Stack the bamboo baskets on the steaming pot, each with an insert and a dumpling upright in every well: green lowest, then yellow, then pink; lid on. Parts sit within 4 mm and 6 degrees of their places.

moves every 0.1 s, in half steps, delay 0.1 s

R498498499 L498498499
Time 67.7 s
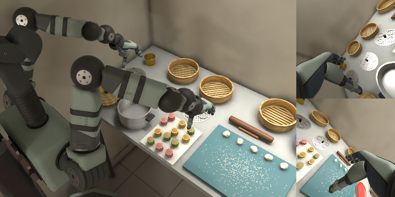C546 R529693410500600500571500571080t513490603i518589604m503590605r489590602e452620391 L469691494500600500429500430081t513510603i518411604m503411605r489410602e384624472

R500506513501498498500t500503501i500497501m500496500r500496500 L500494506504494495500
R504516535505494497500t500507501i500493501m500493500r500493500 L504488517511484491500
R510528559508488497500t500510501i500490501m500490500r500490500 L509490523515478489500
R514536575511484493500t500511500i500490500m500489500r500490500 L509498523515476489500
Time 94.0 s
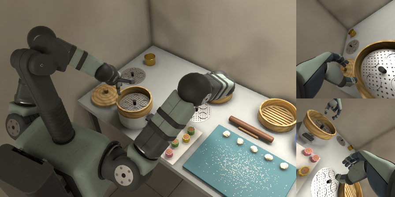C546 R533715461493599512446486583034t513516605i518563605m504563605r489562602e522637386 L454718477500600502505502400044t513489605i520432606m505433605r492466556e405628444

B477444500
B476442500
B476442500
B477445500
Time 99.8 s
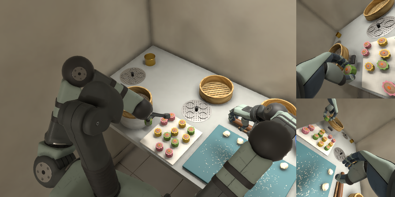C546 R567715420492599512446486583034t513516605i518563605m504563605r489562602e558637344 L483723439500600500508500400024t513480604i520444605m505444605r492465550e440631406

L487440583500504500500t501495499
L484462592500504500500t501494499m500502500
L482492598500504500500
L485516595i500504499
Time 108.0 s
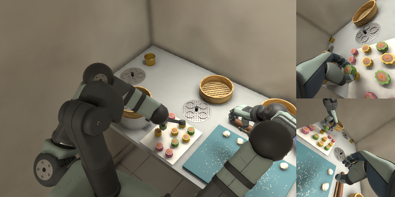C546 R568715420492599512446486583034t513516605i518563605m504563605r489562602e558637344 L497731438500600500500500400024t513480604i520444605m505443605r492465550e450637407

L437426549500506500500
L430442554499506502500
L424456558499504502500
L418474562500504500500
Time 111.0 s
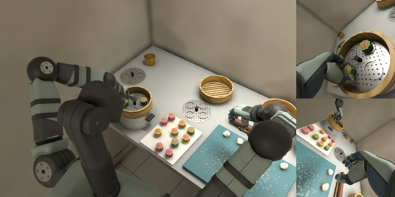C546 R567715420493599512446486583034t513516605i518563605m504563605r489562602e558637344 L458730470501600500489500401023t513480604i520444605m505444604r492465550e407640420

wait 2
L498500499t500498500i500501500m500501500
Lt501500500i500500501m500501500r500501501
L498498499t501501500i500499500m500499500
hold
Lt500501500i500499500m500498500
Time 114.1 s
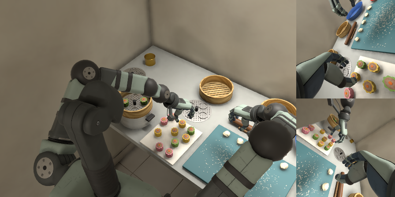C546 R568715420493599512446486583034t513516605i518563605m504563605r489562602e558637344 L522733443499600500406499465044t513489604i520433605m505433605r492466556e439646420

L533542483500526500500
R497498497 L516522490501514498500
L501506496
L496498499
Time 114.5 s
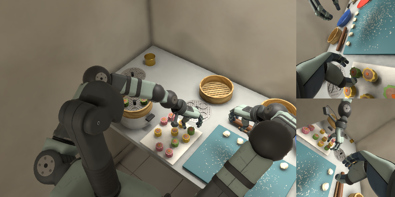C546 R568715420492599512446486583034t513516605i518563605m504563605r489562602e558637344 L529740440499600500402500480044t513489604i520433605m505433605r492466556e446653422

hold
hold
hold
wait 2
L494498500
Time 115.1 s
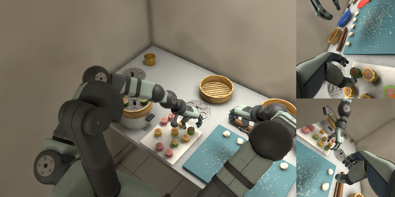C546 R568715420492599512446486583034t513516605i518563605m504563605r489562602e558637344 L529740440500600500402500479044t513489604i520433605m505433605r492466556e446653422

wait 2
L498498499
hold
L498508499t500496500i500503500m500503500
L500522500t500495500i500505500m500505500
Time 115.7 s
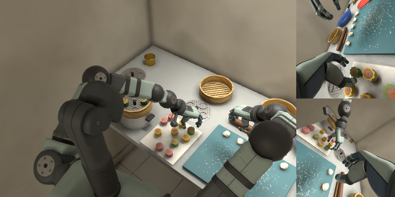C546 R568715420492599512446486583034t513516605i518563605m504563605r489562602e558637344 L528740440500600500402500479044t513489604i520433605m505433605r492466556e446653422

L502532501498500499500
L499536502t500496500i500505500m500504500e507534514
L497526500t500497500i500505500m500504500
L497510497t500497500i500505500m500504500
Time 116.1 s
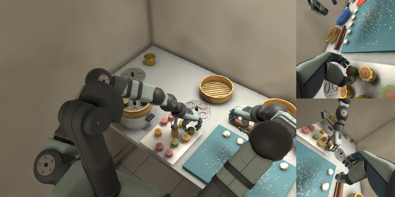C546 R568715420492599512446486583034t513516605i518563605m504563605r489562602e558637344 L529746441500600500402500479034t513485604i520438605m505438605r492466556e447658424

L497500497t500496500i500505500m500504500
Li500505500m500504500
Lt500501500i500499500m500504500
Lm500504500
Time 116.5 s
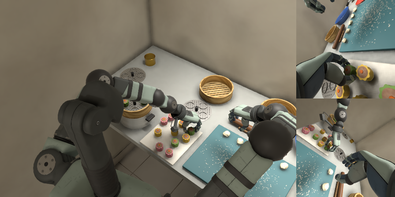C546 R568715420492599512446486583034t513516605i518563605m504563605r489562602e558637344 L529748441500600500402500479027t513482604i520443606m505442605r492466556e447659424

Lt500496500i499503500m500501500
Lt500492499i499505499r500500498
Lt500494499i500504499
Lt500494499m500501499r500500497
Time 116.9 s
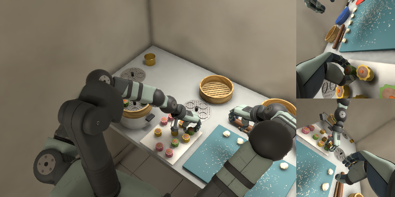C546 R568715420492599512446486583034t513516605i518563605m504563605r489562602e558637344 L529748441500600500402500479026t512482604i520444605m505443605r492466555e447659424

L498488499m500502499
L498466499r500500498
L486446504i499503500r500499498
L465436510
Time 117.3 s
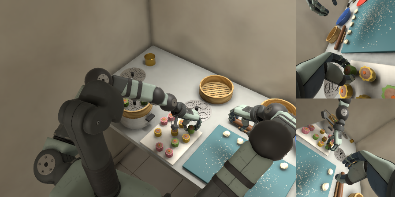C546 R568715420492599512446486583034t513516605i518563605m504563605r489562602e558637344 L529743441500600500402500479025t512481604i520444605m506443605r492466552e447657424

L443434517
L425434523
L415436525
L411440527
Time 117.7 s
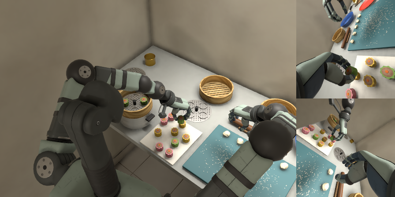C546 R568715420492599512446486583034t513516605i518563605m504563605r489562602e558637344 L516729445501600500402500479024t512481604i520444606m506443605r492465551e435647423

L410444528e415476495
L407450528
L403454530
L402462532
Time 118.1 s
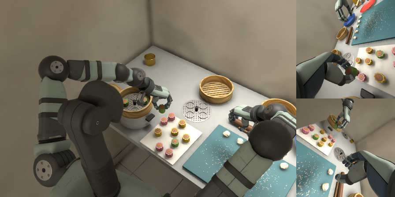C546 R568715420492599512446486583034t513516605i518563605m504563605r489562602e558637344 L496718451501600500402501479024t512480604i520444606m506443605r492465551e415640421

L400474530
L400488530
L414506526499502502500
L439522519
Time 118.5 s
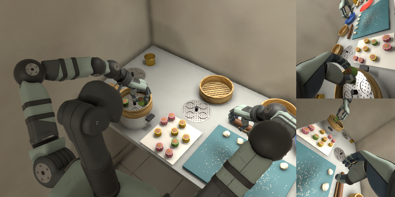C546 R567715420493599512446486583034t513516605i518563605m504563605r489562602e558637344 L475714458501600500402501479024t512480604i520445606m506443605r492465551e398639417

L465524510
L487514502
hold
L500498497t501496499i500503499m500503499
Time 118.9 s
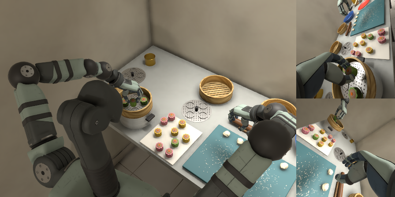C546 R567715420493599512446486583034t513516605i518563605m504563605r489562602e558637344 L469718460500600499402500480024t512480604i520445606m506444605r492465551e392642417

hold
hold
hold
hold
hold
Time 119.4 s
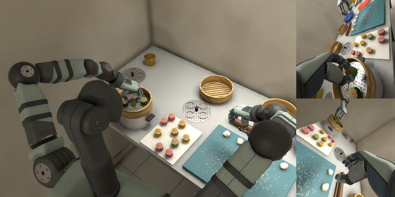C546 R567715420493599512446486583034t513516605i518563605m504563605r489562602e558637344 L469718460500600499402500480023t513480604i520445605m506444605r492465551e392641417

L503498497
hold
hold
hold
L501516498
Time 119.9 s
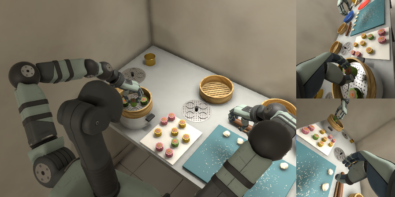C546 R567715420493599512446486583034t513516605i518563605m504563605r489562602e558637344 L469718460500600499402500480023t513480604i520445605m506444605r492465551e393641417

L503532500
L503540500e507522519
L501538498e506522518
L500530497e504518514
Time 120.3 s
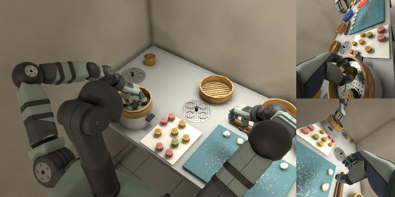C546 R567715420493599512446486583034t513516605i518563605m504563605r489562602e558637344 L470723460500600499402500480023t513480604i520445605m506444605r492465551e394644419

L497522497
L498512496
hold
Lt501495500r500500499
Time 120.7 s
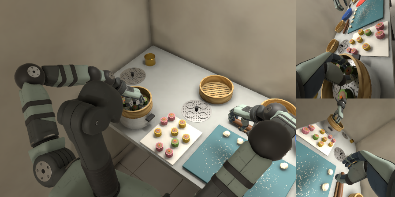C546 R567715420493599512446486583034t513516605i518563605m504563605r489562602e558637344 L470728460500600500402500480023t513480604i520446605m506445604r492465551e394647421

Lt501494500
hold
Lr500500499
hold
L498502499
hold
L497498497
L497494497
L497494497
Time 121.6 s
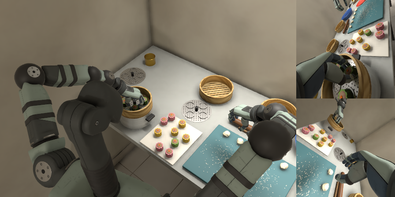C546 R567715420493599512446486583034t513516605i518563605m504563605r489562602e558637344 L470728460500600500402500480022t513480605i520445605m506445605r492465549e394647421

L497496497
L497500497
L497504497
hold
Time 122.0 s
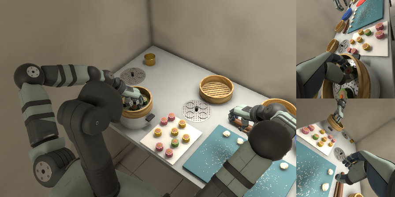C546 R567715420493599512446486583034t513516605i518563605m504563605r489562602e558637344 L469728460500600500402500480022t513480605i520445605m506445605r492465549e394646421

hold
hold
Lt499494499
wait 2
Lt500497499i500501500m500501500
L498498499t501500500i500501500m500501500
Lt500501500i500499500m500499500
Lt500501500
Lt500501500i500499500m500498500
Lt500501500i500498500
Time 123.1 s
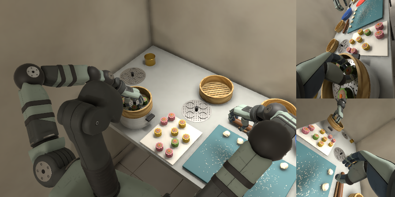C546 R567715420493599512446486583034t513516605i518563605m504563605r489562602e558637344 L469728460500600499402500480026t513481605i520444605m506443605r492465549e393646421

Lt500505500i500494500m500495500
L500496497t500507500i500490500m500492500r500501503
L500478497t500507500i500491500m500491500r500501504
L501458498r500501505
L503448497500502500500
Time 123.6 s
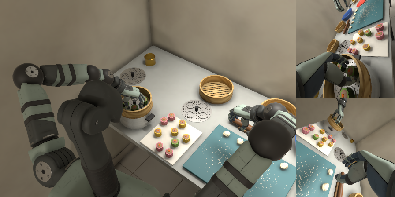C546 R567715420493599512446486583034t513516605i518563605m504563605r489562602e558637344 L469725460500600499402500480041t513488605i520434605m506434605r492466552e393646420

L508450491500506500500r500500502
L528464474500512500500r500500501
L551484456500520500500r500500501
L568504442500526500500
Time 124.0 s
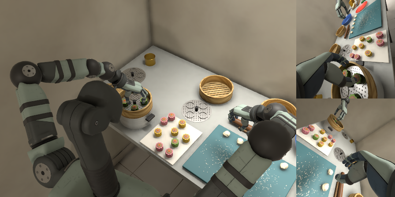C546 R567715420493599512446486583034t513516605i518563605m504563605r489562602e558637344 L475717455500600500401500489044t513489605i520433605m506432605r492466555e396641418

L577518434500530500500
L576528433500530500500
L574536435501530498500
L573540436501530498500
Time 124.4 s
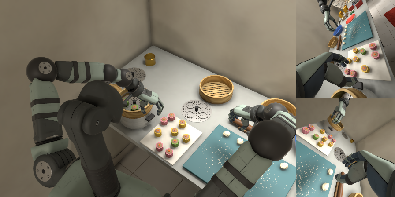C546 R568715420493599512446486583034t513516605i518563605m504563605r489562602e558637344 L490721443499600500400499509044t513489605i520433605m506432605r492466555e406640420

L572544438500530500500
L568552439500530500500e577534521
L560556446501528498500
L542554460500524497500
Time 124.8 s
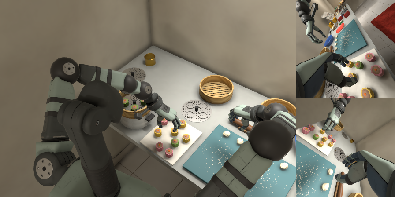C546 R568715420493599512446486583034t513516605i518563605m504563605r489562602e558637344 L505732430499600500405499531044t513489605i520433605m506432605r492466555e423645424

L525544477498516499500
L509526489500508500500
hold
hold
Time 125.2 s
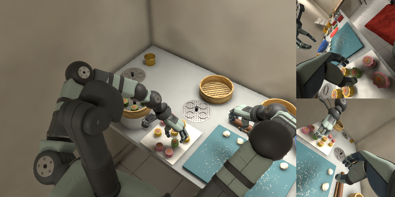C546 R568715420492599512446486583034t513516605i518563605m504563605r489562602e558637344 L511740426500600500409500541044t513489605i520433605m506432605r492466555e432651426

hold
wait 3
L496498499
hold
L497498500
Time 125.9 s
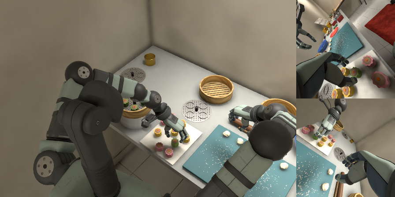C546 R568715420492599512446486583034t513516605i518563605m504563605r489562602e558637344 L510740426500600500409500541044t513489605i520433605m506432605r492466555e432651426

hold
hold
hold
L498516499t500496500i500504500m500503500
L498532499t500495500i500505500m500505500
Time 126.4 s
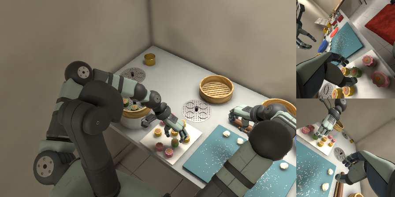C546 R568715420492599512446486583034t513516605i518563605m504563605r489562602e558637344 L510740426500600500409500540044t513489605i520433605m506432605r492466555e432651426

L498538499t500495500i500505500
L500532500t500495500i500505500m500505500
L498520499t500496500i500505500m500504500
Lt500496500i500505500m500504500
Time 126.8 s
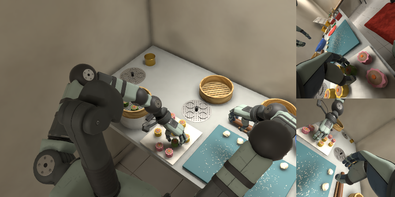C546 R568715420492599512446486583034t513516605i518563605m504563605r489562602e558637344 L511748426500600500409500540032t513483605i520439605m506438605r492466555e434655428

Lt500495500i500505500m500504500
Lt499500500i499500500m500504501
Lm500504501
Lt500495499i499503499m500500499
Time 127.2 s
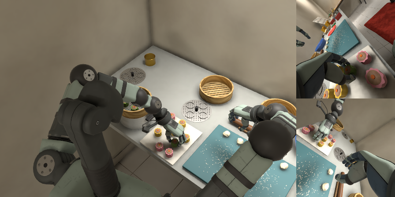C546 R568715420493599512446486583034t513516605i518563605m504563605r489562602e558637344 L511748426500600500409500541028t513482605i520442606m506442606r492466555e434656428

Lt501490498i500505499m499501498r500500498
Lt501492499i500504500m500500499
Lt501494499r500500497
L498494499t501496499m500502500
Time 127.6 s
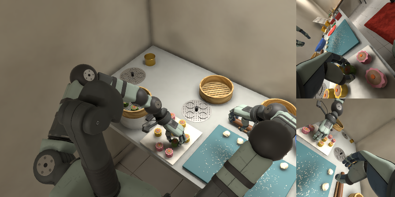C546 R568715420492599512446486583034t513516605i518563605m504563605r489562602e558637344 L511748426500600500409500540025t513480605i520442606m506442605r492466553e434656428

L498478499i499504499r500500498
L496458502
L484446515498498499500
L474440530498494499500t500495499i500503499r500499499
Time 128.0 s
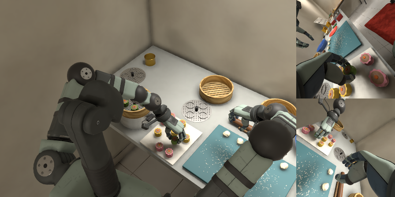C546 R568715420492599512446486583034t513516605i518563605m504563605r489562602e558637344 L510742427500600500409500540025t513480604i520443606m505443605r492466552e433653427

L461434548500492500500
L453432557500490500500
L448432564500490500500
L447436565500490500500
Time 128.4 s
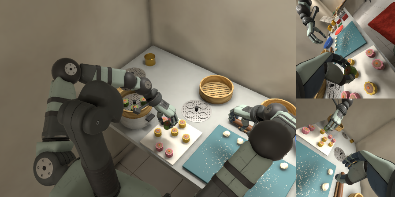C546 R568715420492599512446486583034t513516605i518563605m504563605r489562602e558637344 L502728437500600500406501534024t513480604i520444605m505443605r492465551e423646425

L447440568500490500500e456492493
L444446571500490500500e461496496
L442452574500490500500m500502499e470498498
L439458574502490501500e477502499
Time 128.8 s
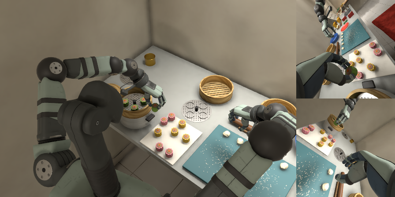C546 R567715420492599512446486583034t513516605i518563605m504563605r489562602e558637344 L490716453501600500404501527024t513480604i520444605m505443605r492465551e413643423

L438472576502490501500r500500499
L438486579500490500500t501495499
L438506579500490500500
L442524574500492500500i499503499
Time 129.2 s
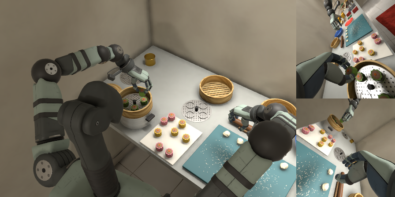C546 R567715420493599512446486583034t513516605i518563605m504563605r489562602e558637344 L477711470501600500402501520023t513479604i520444605m505443605r492465550e408644423

L455532556500492500500
L469532536502494501500m500502499
L484518515
Lr500499499
